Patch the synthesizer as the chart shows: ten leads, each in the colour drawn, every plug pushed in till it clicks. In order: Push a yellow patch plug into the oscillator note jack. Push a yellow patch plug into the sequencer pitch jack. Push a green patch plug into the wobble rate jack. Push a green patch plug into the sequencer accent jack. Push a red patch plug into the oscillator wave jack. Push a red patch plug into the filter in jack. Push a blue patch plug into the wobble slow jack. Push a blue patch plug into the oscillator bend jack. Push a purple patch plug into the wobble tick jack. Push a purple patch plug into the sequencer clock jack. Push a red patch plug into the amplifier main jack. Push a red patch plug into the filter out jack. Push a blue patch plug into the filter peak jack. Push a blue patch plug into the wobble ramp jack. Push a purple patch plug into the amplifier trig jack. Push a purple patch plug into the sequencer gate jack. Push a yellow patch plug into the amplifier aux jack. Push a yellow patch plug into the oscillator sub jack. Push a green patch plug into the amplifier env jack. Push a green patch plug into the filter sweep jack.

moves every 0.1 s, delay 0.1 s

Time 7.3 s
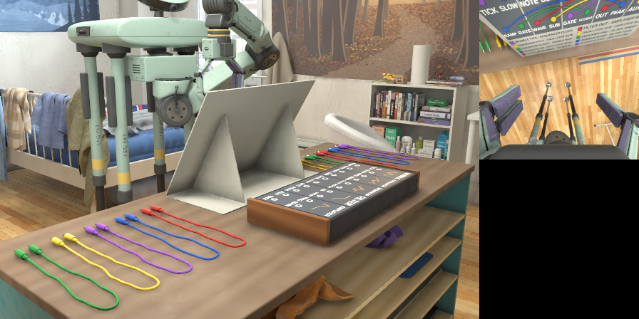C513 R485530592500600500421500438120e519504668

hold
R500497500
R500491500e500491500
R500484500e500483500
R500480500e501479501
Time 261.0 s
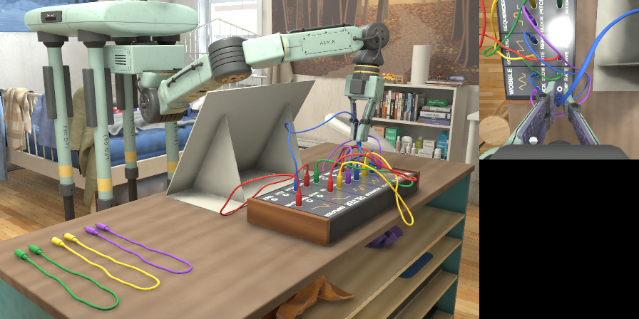C513 R575553549489599487425501566010e493506544

R500501500
R501505501500499500500e500494503
R501511502500499501500e498487506
R500514502e497483508
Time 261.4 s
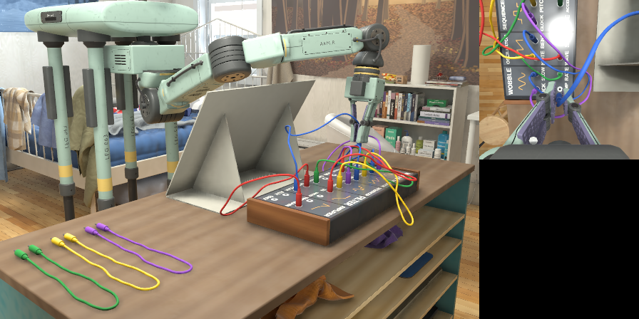C513 R575555549489598487425500566010e493506544

R499513500e496485506
R499508498e496491503
Re498496501
hold
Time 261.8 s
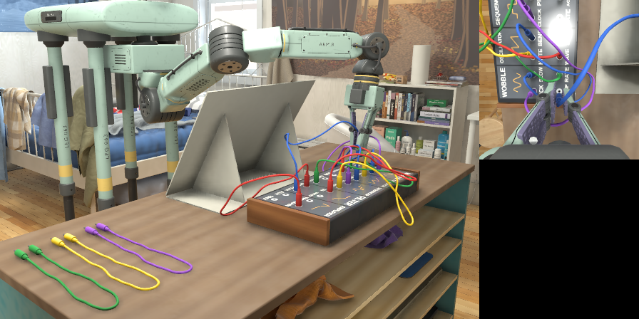C513 R575559549488598487425500566010e493500547

R500500500
hold
R500502500e499506500
R500504500500501500500e499509498
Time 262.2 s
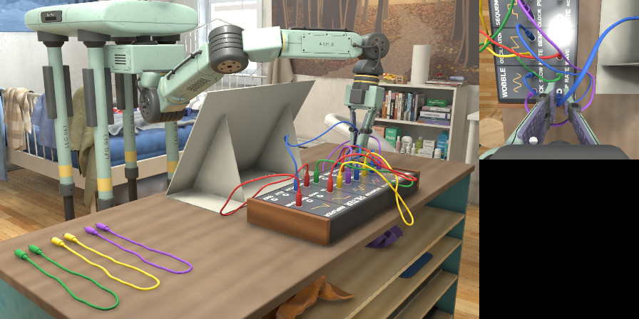C513 R575559549488598487425500566010e493500547

R499505500e499510496
Re499504497
hold
hold
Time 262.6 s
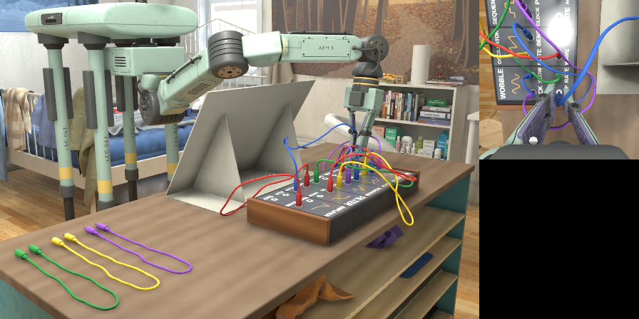C513 R575561549488598487425500566010e492503546

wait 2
R501501500501500499500
R501502499504500498500
R500503499504500497500
R500504500503500498500
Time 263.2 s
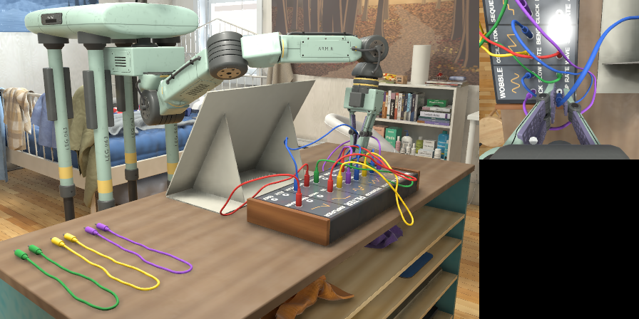C513 R575561549490599490425499566010e492504545

R500504501
R500504500
R500504499
R500504500
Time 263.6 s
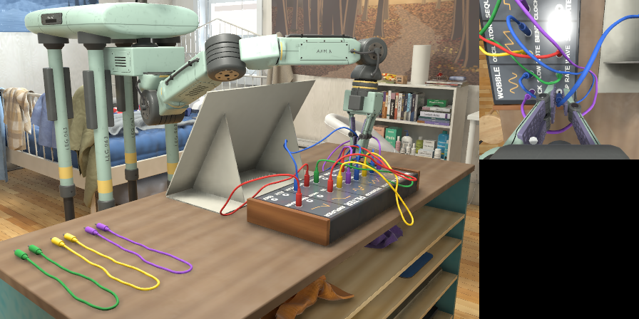C513 R575563549491599491425499566010e491505543

R500504500
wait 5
R500504501
R501504500
hold
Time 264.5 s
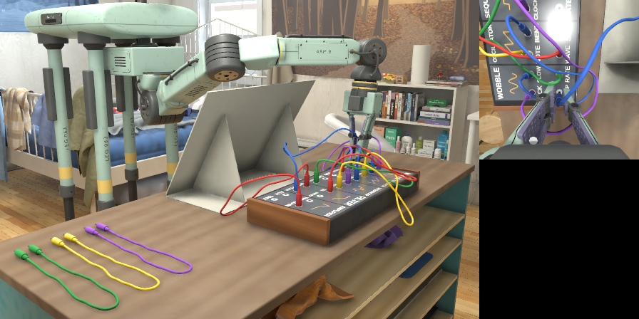C513 R575563549492599491425500566010e491505543

R501504499
R500504499
R499504499
hold
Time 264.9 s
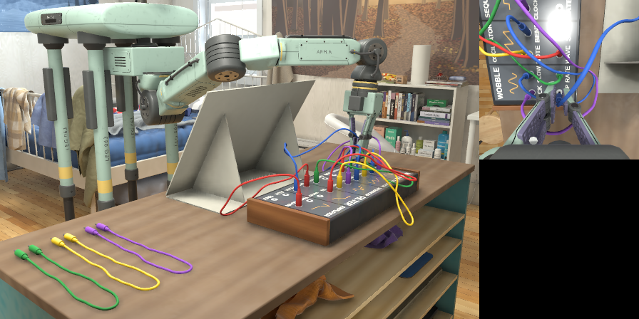C513 R575563549492599492425499566010e491505543

hold
R498504500
R498504501
R499504501
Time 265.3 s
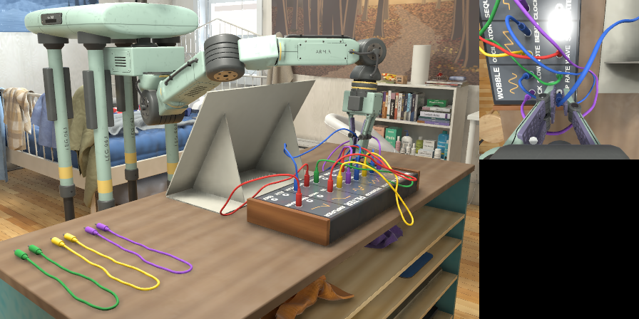C513 R575563549493599491425500566010e490505543

R500504502
hold
hold
R501504502
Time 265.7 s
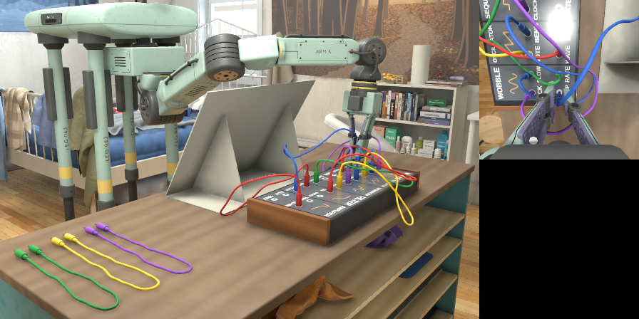C513 R575563549492599491425500567010e490505543

R502504502
hold
R502504501
R502504500
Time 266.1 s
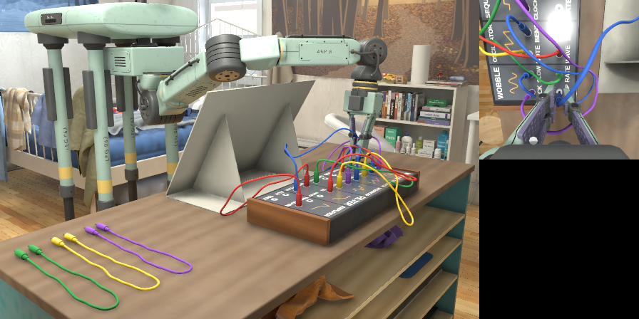C513 R575563549491599491425500567010e491505544

R503504499
R502504499
R501504498
R500504497
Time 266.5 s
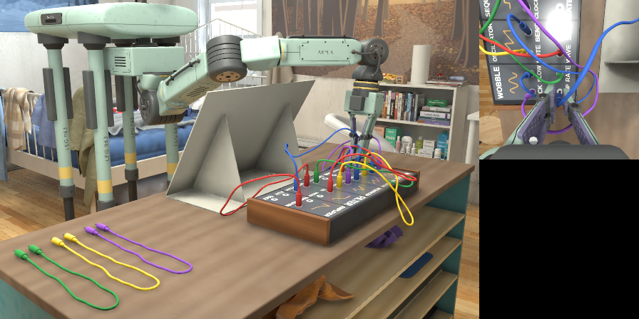C513 R576563549491599492425499566010e492506544

R499504497
R498504497
R497504496
R497504497
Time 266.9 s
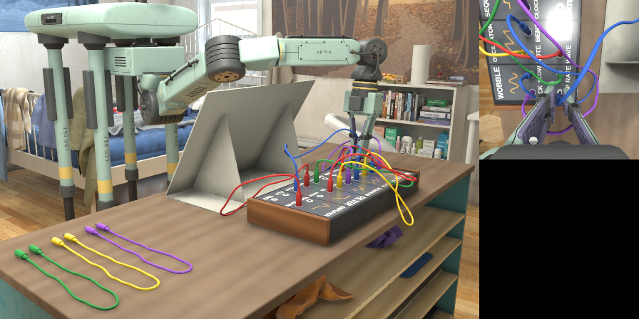C513 R575563549492599492425499566010e491506543

R499504499
hold
R500504500
R500504500
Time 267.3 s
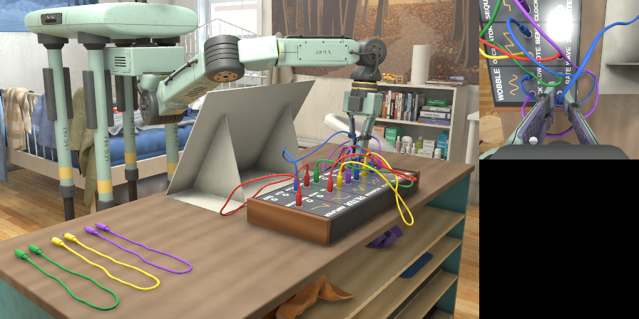C513 R575563548492599492425499566010e490505543

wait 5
R500504501
R499504502
R498504503
R498504503
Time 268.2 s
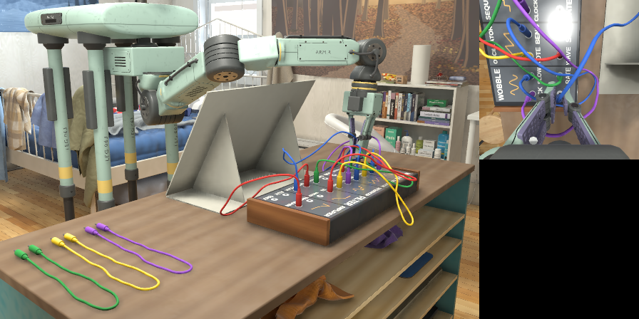C513 R575563549492599491425500567010e490505543

R499504504
R499504505
hold
R500504503
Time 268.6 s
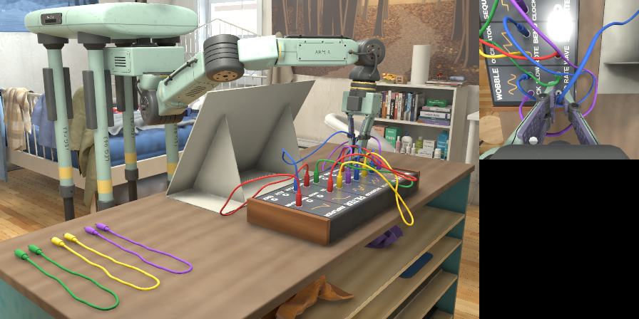C513 R574563550492599491425500567010e490505543

R501504501
R501504500
hold
R501504500500500500500
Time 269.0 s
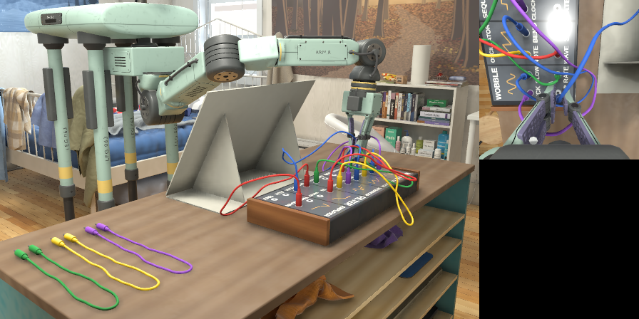C513 R574563550491599491425499566010e490505543

hold
R502504501
R503504502
hold
R504504501
R504504501
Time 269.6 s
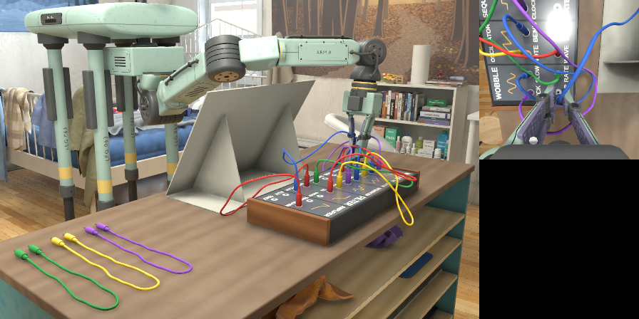C513 R575563550491599491425499567010e491505543

hold
R503504500
R502504499
R502504498
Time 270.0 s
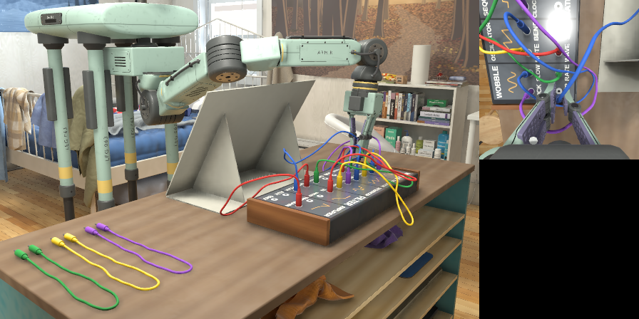C513 R576563550491599491425499567010e492506544

R502504498
R502504497
hold
R501504496
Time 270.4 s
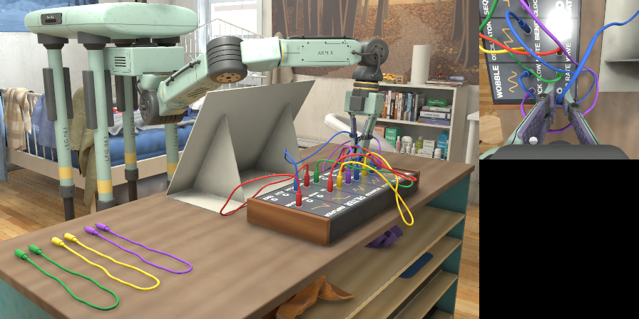C513 R576563550491599492425499566010e492506544

R500504495
hold
R500504496
R500504498
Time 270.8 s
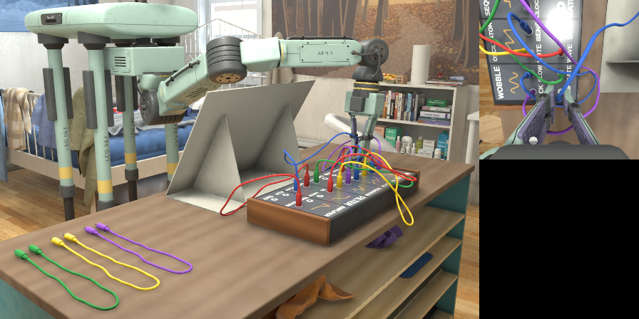C513 R576563549492599492425499566010e492506543

R500504499
hold
hold
hold
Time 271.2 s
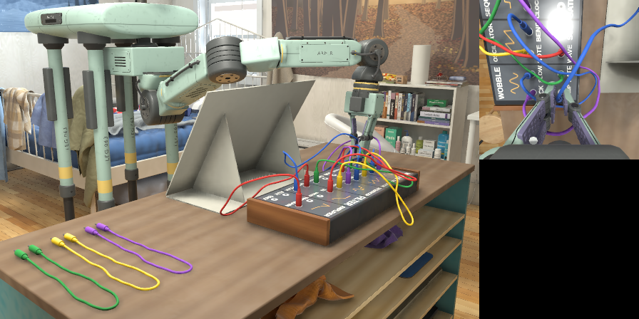C513 R576563549492599492425499566010e491506543

hold
R500504500499499501500
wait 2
R499504499
R498504498500500500500
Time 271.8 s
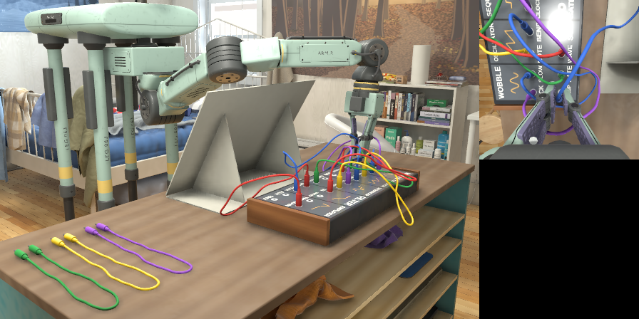C513 R576563549492599491425500566010e492506543

hold
R498504498
R498503498
R497503499
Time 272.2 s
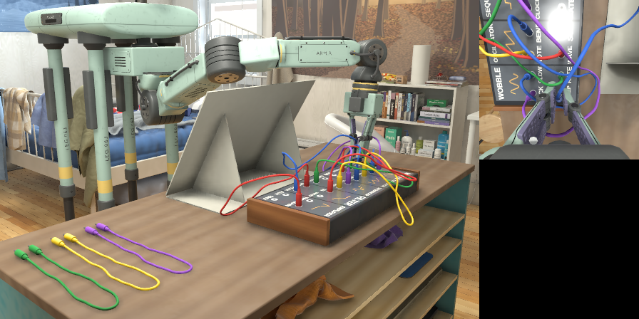C513 R575564548492599491425500566010e491506543

R498504499
R498504500
R497503500
R497503501
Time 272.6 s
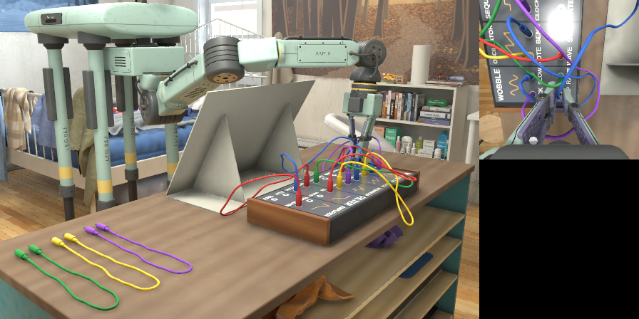C513 R575564548493599491425500566010e490506542

R498504502
R498504502
R498504502
R498504503
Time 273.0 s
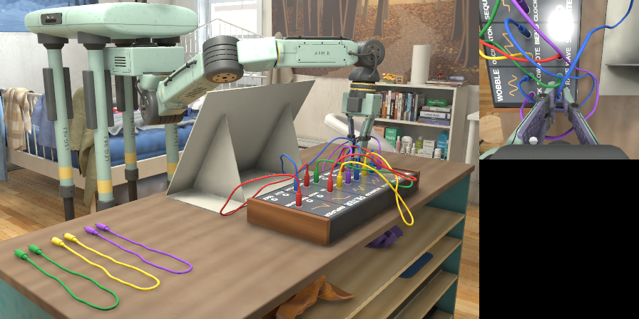C513 R574564549493599491425501566010e489506542

R499504503
R499504503
R499504503
R500504503
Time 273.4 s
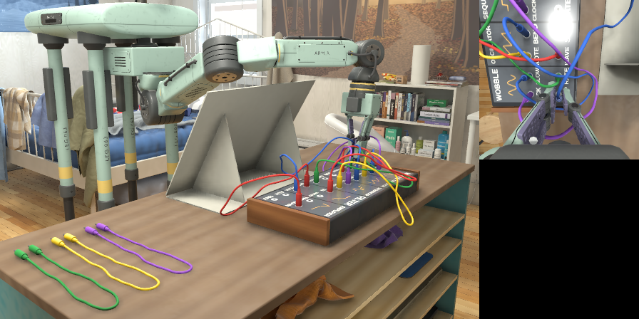C513 R574564549492599491425501566010e489506542

R500504503
R501504503
R501504504
hold
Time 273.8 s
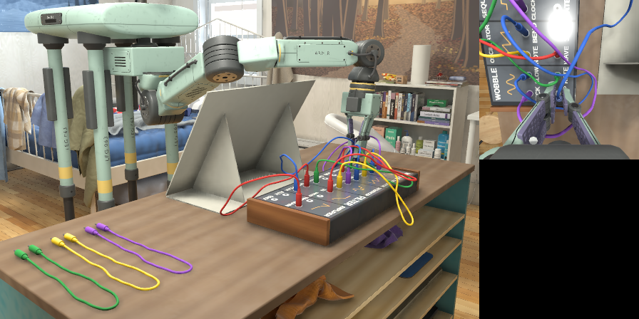C513 R574564550492599491425500566010e490506542

R502504502
R503504503
hold
hold
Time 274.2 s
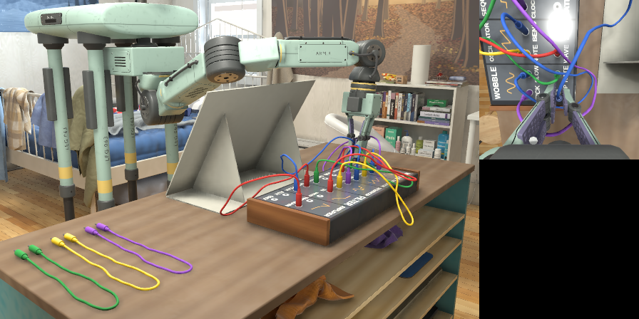C513 R575564550492599491425500566010e490506542

R503504501
hold
R503504501
R503504500
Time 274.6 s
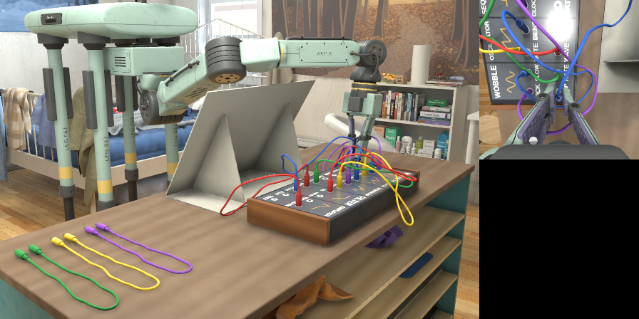C513 R575564550491599491425499566010e491506543

hold
R503504499
R502504498
R502504497
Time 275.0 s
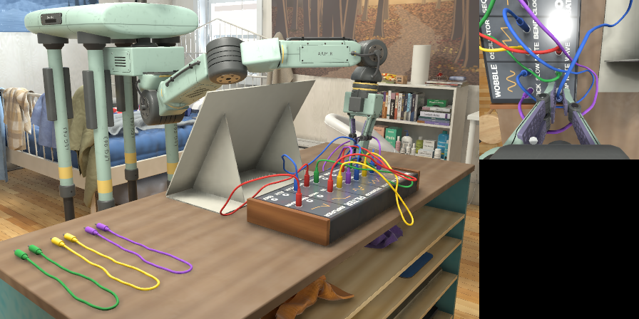C513 R576564550491599491425499566010e492507543

R502504497
R502504497
R501504497
R501504496
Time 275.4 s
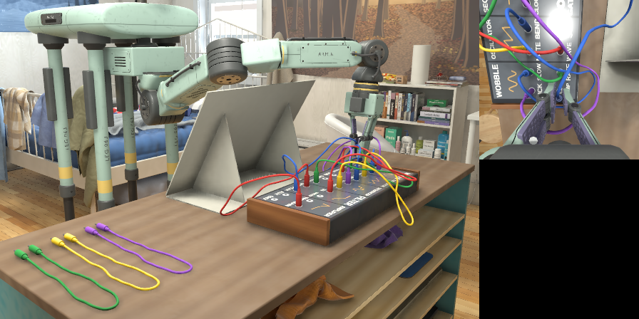C513 R576564550492599492425499566010e492507543

R500504498
R500503500
R500504501499499500500
hold
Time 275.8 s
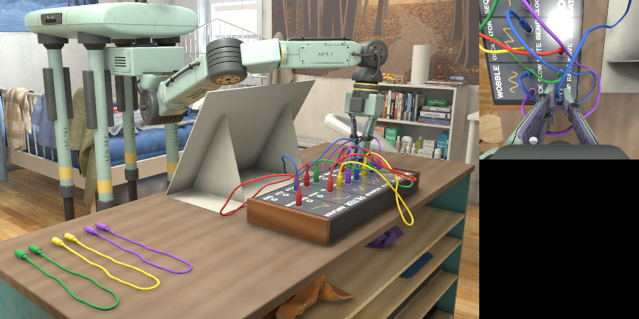C513 R576564549492599491425500566010e492507543

hold
R500504500
R500504500500500501500
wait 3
R499504499
R499504498
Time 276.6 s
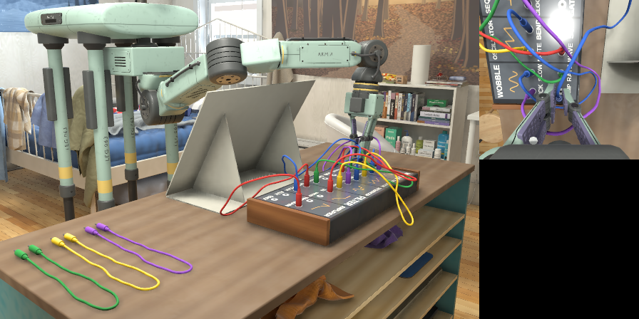C513 R576564549492599491424500565010e492507543

R500504498
R500504497
R499504497
hold
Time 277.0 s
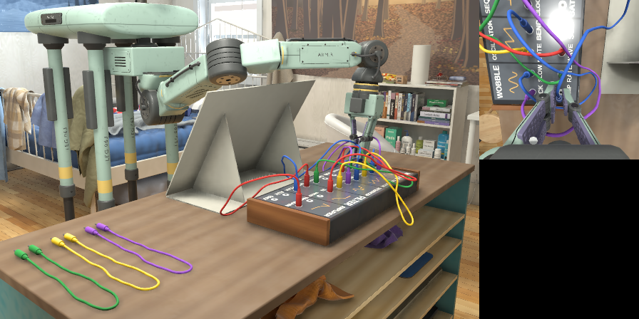C513 R576564549492599491424499565010e492507543

R499503497
R499503497
hold
R499504498
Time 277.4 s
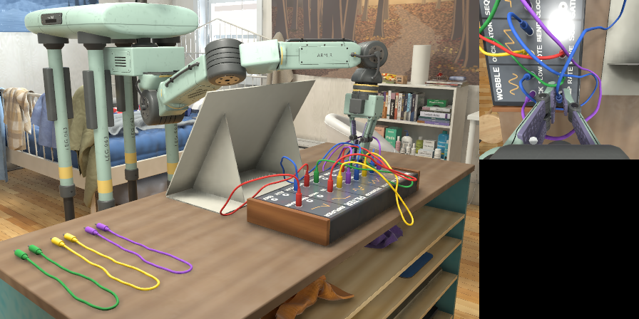C513 R576565548492599491424500565010e491507542

R498504499
hold
hold
R499504500500500501500
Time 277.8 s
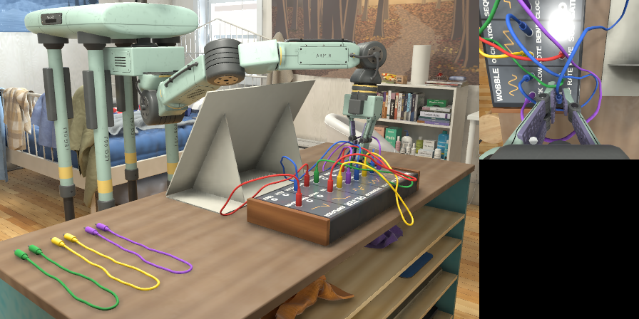C513 R575565548492599491424500565010e490507542

hold
R500505500501500500500
R500506500
R500507500500500500500
